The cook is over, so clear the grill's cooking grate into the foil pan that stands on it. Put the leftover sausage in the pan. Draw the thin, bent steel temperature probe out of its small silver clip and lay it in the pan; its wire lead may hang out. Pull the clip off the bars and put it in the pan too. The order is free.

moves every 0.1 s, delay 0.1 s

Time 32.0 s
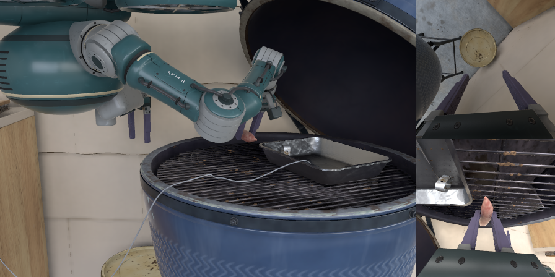C513 R521558520485581556405503470024e503531443 L440580603500600500433500575080e386522592

R555500494500517496500
R555500494501518496500
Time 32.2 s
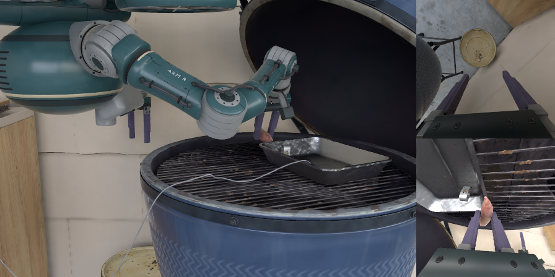C513 R536558519496582558401506486024e504529444 L440580603500600500433500575080e386522592

R554501494501518496500
R553505493500516496500
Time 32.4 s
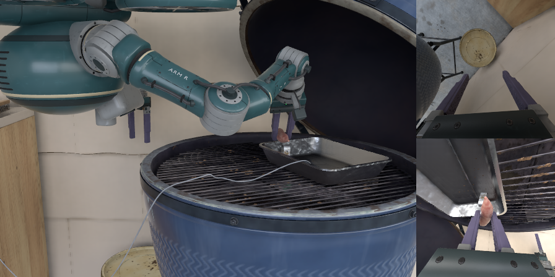C513 R544558518503581558400507495024e505528446 L440580603500600500433500575080e386522592

R548511494500514496500
R535521496500509497500
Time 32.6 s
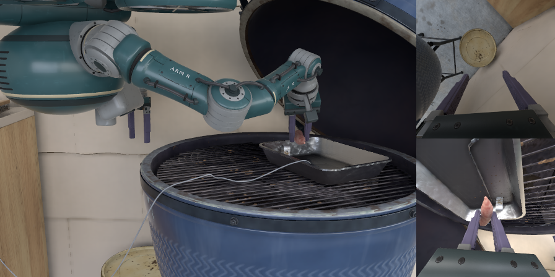C513 R558559516513581557401510509024e507527449 L440580603500600500433500575080e386522592

R521528497
R510525498
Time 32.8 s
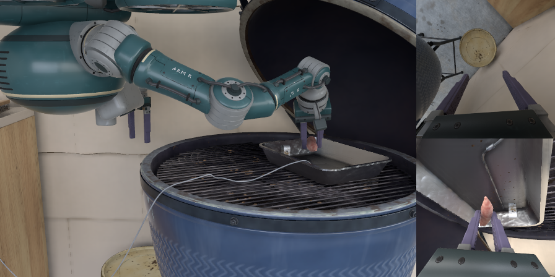C513 R564563515517581557402511514024e507527453 L440580603500600500433500575080e386522592

R504517500499501499514
R500508500
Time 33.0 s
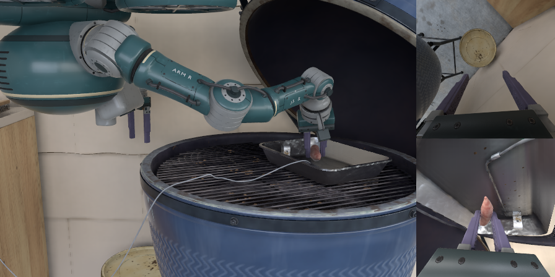C513 R566569515518581556402512515024e507528454 L440580603500600500433500575080e386522592

hold
hold
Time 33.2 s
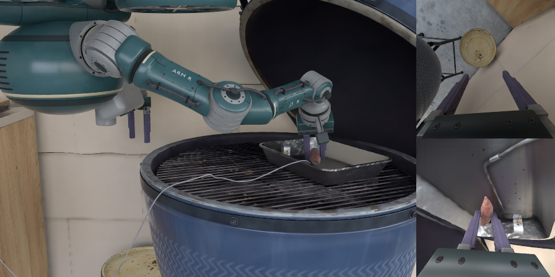C513 R566571515519581556402512515024e507528455 L440580604500600500433500575080e386522592

hold
hold
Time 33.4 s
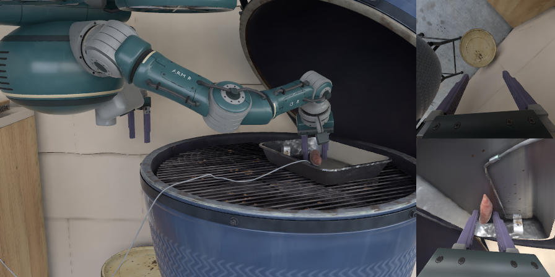C513 R566571515519581556402512515034e507529454 L440580603500600500433500575080e386522592

hold
hold
R497486494
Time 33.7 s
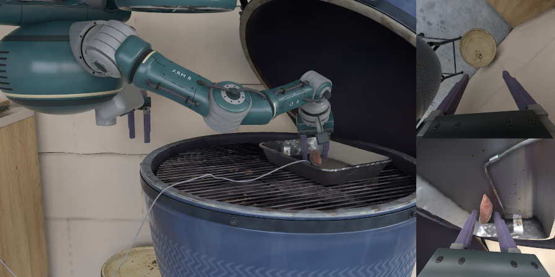C513 R566571515519581556402512515038e507529454 L440580603500600500433500575080e386522592

R492472488501500500540
R482465483501500500540
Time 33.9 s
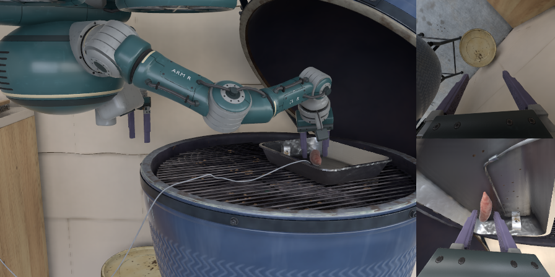C513 R565566513519581556402512515038e507528453 L440580604500600500433500575080e386522592

R470468482500500501540
R461474480500500501540
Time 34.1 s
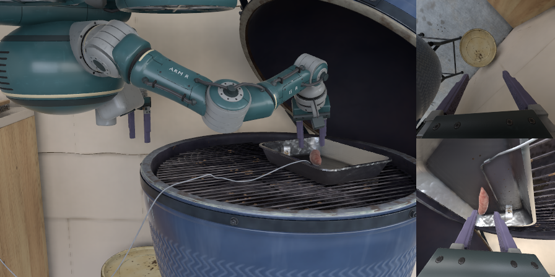C513 R561559509519580556402513516038e506527447 L440580603500600500433500575080e386522592

R455480478500500501540
R452483478500499501533e480494461
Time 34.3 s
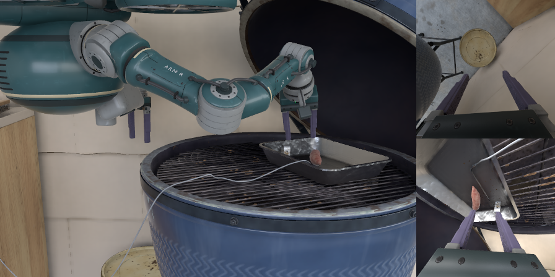C513 R552554505520580556402513516052e503526438 L440580604500600500433500575080e386522592

R455485480e479503473
R473492487
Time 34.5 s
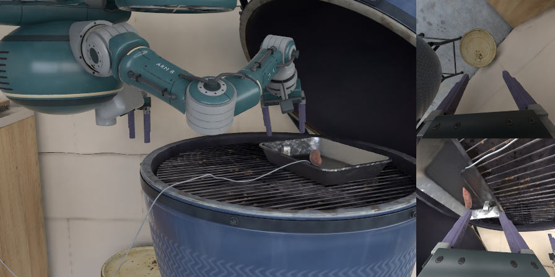C513 R542550500520580556402513516070e499524429 L440580603500600500433500575080e386522592

R490498494
R499500499
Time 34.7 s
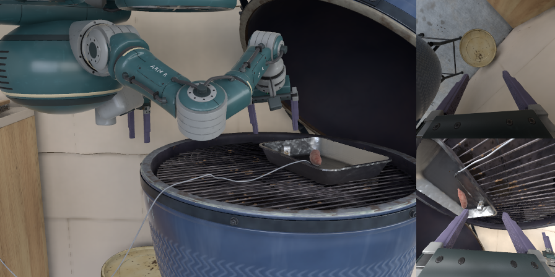C513 R537549498519580556402512516080e495526426 L440580603500600500433500575080e386522592

hold
hold
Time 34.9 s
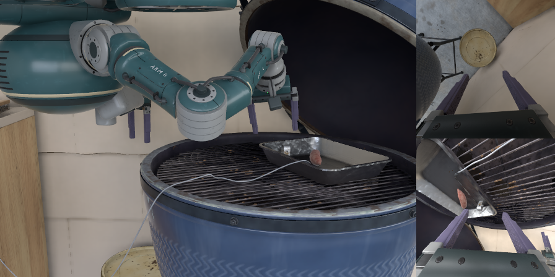C513 R537549498519580556402512516080e495526425 L440580603500600500433500575080e386522592

hold
hold
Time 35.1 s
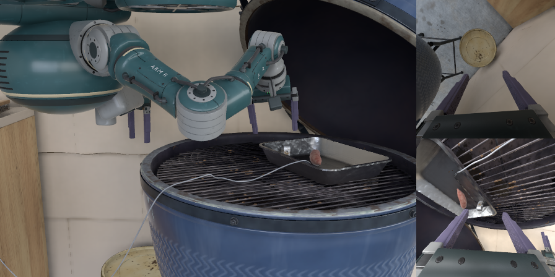C513 R537549498519580556402512515080e495526426 L440580603500600500433500575080e386522592

hold
hold
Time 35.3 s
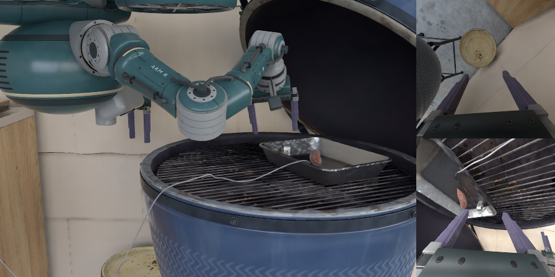C513 R537549498519581556402512515080e495526426 L440580603500600500433500575080e386522592

hold
hold
